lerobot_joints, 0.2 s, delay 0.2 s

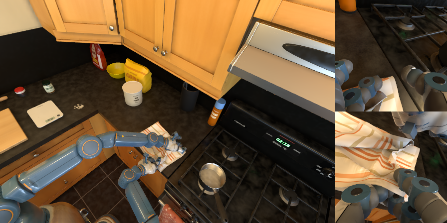R joints 35 102 66 106 3 -80 -23, 609 -10 964, 90 -3 -44, 11 -95 28, 0, tips 0 -7 111, 16 12 121, -19 -2 113. L joints 1 83 22 46 -149 -8 -154, 779 -64 998, 70 -54 -47, -46 -84 28, 46, tips 0 25 116, 15 -62 117, -15 -24 118. Torso joints 274. Camera 296 -293 1870, 53 41 -74, 67 -74 8
{"right_j1.pos": 35.0, "right_j2.pos": 101.7, "right_j3.pos": 65.5, "right_j4.pos": 105.6, "right_j5.pos": 3.2, "right_j6.pos": -80.1, "right_j7.pos": -22.8, "right_grip.pos": 0, "right_thumb_x.pos": 0.0, "right_thumb_y.pos": -6.7, "right_thumb_z.pos": 110.9, "right_index_x.pos": 15.5, "right_index_y.pos": 12.5, "right_index_z.pos": 120.8, "right_middle_x.pos": -18.7, "right_middle_y.pos": -1.8, "right_middle_z.pos": 113.0, "left_j1.pos": 0.7, "left_j2.pos": 82.8, "left_j3.pos": 21.5, "left_j4.pos": 45.8, "left_j5.pos": -149.1, "left_j6.pos": -7.7, "left_j7.pos": -154.4, "left_grip.pos": 40, "left_thumb_x.pos": 0.0, "left_thumb_y.pos": 25.3, "left_thumb_z.pos": 115.9, "left_index_x.pos": 15.3, "left_index_y.pos": -61.9, "left_index_z.pos": 117.5, "left_middle_x.pos": -15.3, "left_middle_y.pos": -24.0, "left_middle_z.pos": 117.6, "t1.pos": 273.8}

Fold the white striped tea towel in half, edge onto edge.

{"right_j1.pos": 35.0, "right_j2.pos": 101.7, "right_j3.pos": 65.5, "right_j4.pos": 105.5, "right_j5.pos": 3.2, "right_j6.pos": -80.1, "right_j7.pos": -22.8, "right_grip.pos": 13, "right_thumb_x.pos": 0.0, "right_thumb_y.pos": -24.2, "right_thumb_z.pos": 116.3, "right_index_x.pos": 15.3, "right_index_y.pos": 22.9, "right_index_z.pos": 122.6, "right_middle_x.pos": -15.5, "right_middle_y.pos": 7.4, "right_middle_z.pos": 116.6, "left_j1.pos": 0.7, "left_j2.pos": 82.8, "left_j3.pos": 21.5, "left_j4.pos": 45.8, "left_j5.pos": -149.1, "left_j6.pos": -7.7, "left_j7.pos": -154.4, "left_grip.pos": 39, "left_thumb_x.pos": 0.0, "left_thumb_y.pos": 25.5, "left_thumb_z.pos": 116.2, "left_index_x.pos": 15.3, "left_index_y.pos": -62.0, "left_index_z.pos": 117.0, "left_middle_x.pos": -15.2, "left_middle_y.pos": -24.6, "left_middle_z.pos": 117.5, "t1.pos": 273.8}
